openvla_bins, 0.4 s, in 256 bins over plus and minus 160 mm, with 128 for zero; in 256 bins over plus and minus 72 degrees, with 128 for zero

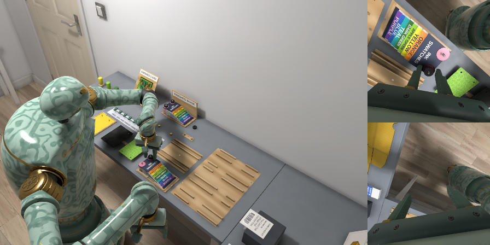R -112 369 992, 0 75 66, -100 -2 2, 88. L -153 153 1379, 1 74 67, -96 -19 21, 34. Base. Camera 1096, 0 -74 -67

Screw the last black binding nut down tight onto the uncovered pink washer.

128 128 128 128 128 128 203 138 108 124 128 109 112 78 128 128 128
